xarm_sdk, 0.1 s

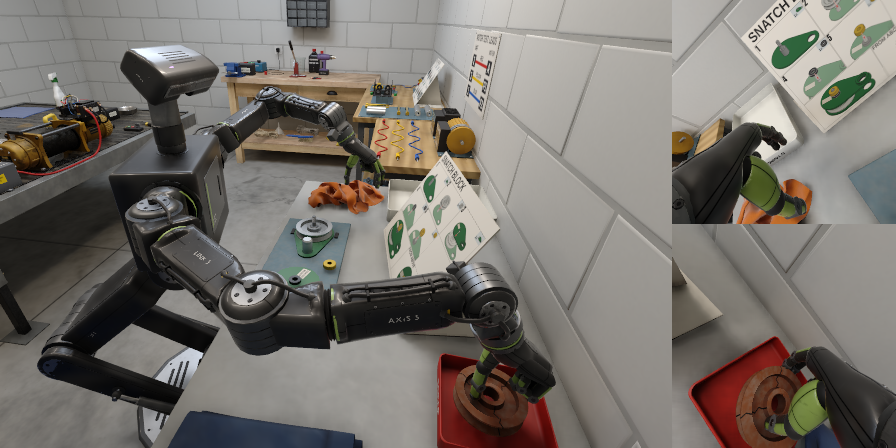R 612 -504 64, -13 -8 -99, 99 0 -13, 62, tips 14 7 125, 25 83 125, 6 84 125, -10 43 56, -22 42 51. L 509 195 128, -1 0 -100, -97 25 1, 80, tips 15 1 124, 23 -94 125, 6 -94 126, -10 -40 66, -21 -39 59. Base. Camera 304 -832 575, 10 86 -50, 99 -11 2
right.set_servo_cartesian([612.4, -503.9, 63.6, -172.2, 4.4, 90.4])
right.set_gripper_position(547)
right.move_thumb(14.5, 6.6, 124.5)
right.move_index(24.5, 83.3, 125.1)
right.move_middle(6.4, 83.6, 125.4)
right.move_ring(-9.9, 43.0, 56.0)
right.move_little(-21.9, 41.8, 50.8)
left.set_servo_cartesian([509.2, 194.5, 128.4, 179.5, -0.1, -104.4])
left.set_gripper_position(711)
left.move_thumb(14.9, 1.1, 124.3)
left.move_index(23.5, -94.1, 125.5)
left.move_middle(6.1, -94.3, 125.6)
left.move_ring(-9.9, -40.2, 65.6)
left.move_little(-21.1, -39.2, 59.3)
base.move(0.0, 0.0, 0.0)

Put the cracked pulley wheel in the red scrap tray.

right.set_servo_cartesian([611.8, -504.1, 41.8, -172.2, 4.4, 89.9])
right.set_gripper_position(415)
right.move_thumb(20.0, 63.7, 105.5)
right.move_index(21.2, 51.8, 118.2)
right.move_middle(5.3, 54.7, 116.5)
right.move_ring(-10.0, 43.3, 55.9)
right.move_little(-21.2, 41.0, 51.5)
left.set_servo_cartesian([509.0, 195.2, 128.4, 179.5, -0.1, -104.4])
left.set_gripper_position(709)
left.move_thumb(14.9, 1.0, 124.6)
left.move_middle(6.1, -94.7, 125.7)
left.move_ring(-10.0, -40.2, 65.6)
left.move_little(-20.8, -39.0, 58.9)
base.move(0.0, 0.1, 0.0)
